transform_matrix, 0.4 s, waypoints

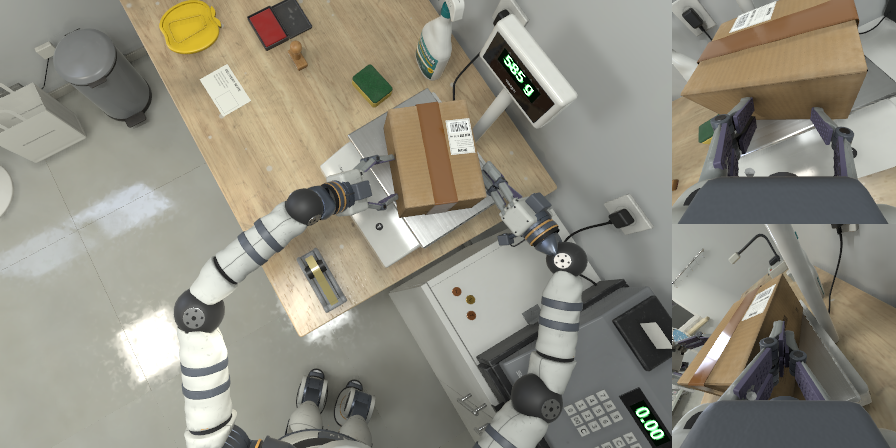R 714 -156 180, 67 69 -28, 48 -69 -54, 0. L 649 47 163, 57 -59 -56, -81 -48 -32, 74. Camera 364 81 1049, 18 5 -98, 27 -96 0
right matrix: 0.566 0.484 0.668 0.714 -0.230 -0.685 0.691 -0.156 0.792 -0.545 -0.276 0.180; gripper: 0.000
left matrix: 0.082 -0.815 0.574 0.649 -0.642 -0.484 -0.594 0.047 0.762 -0.320 -0.563 0.163; gripper: 0.074

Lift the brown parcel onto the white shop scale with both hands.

right matrix: 0.570 0.487 0.662 0.681 -0.229 -0.680 0.697 -0.190 0.789 -0.549 -0.276 0.202
left matrix: 0.080 -0.815 0.574 0.622 -0.635 -0.486 -0.601 0.077 0.769 -0.316 -0.556 0.188; gripper: 0.114
